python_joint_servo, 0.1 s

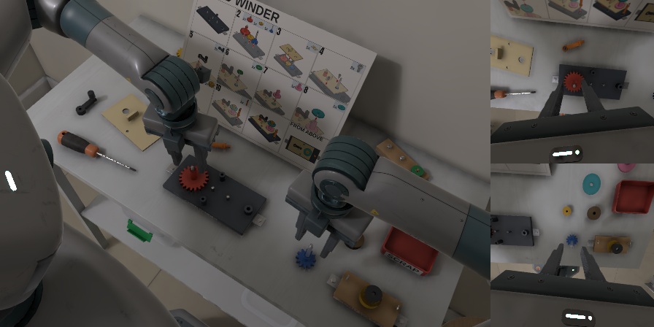R joints 75 41 -82 137 -99 97 -80, 412 -162 102, 0 0 -100, -9 -100 0, 44. L joints 81 37 -94 135 -106 90 -68, 434 140 78, 7 2 -100, 24 -97 0, 44. Torso joints 675. Base. Camera 79 -204 850, 46 27 -85, 54 -84 3
right.servo_j([1.307, 0.721, -1.424, 2.398, -1.734, 1.695, -1.400])
right.gripper.move(0.044)
left.servo_j([1.413, 0.654, -1.634, 2.354, -1.846, 1.573, -1.188])
left.gripper.move(0.044)
torso.move(0.675)
base.move(0.000, 0.000, 0.000)

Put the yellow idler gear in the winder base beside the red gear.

right.servo_j([1.307, 0.720, -1.425, 2.398, -1.734, 1.695, -1.398])
left.servo_j([1.429, 0.808, -1.554, 2.264, -1.688, 1.548, -0.975])
left.gripper.move(0.045)
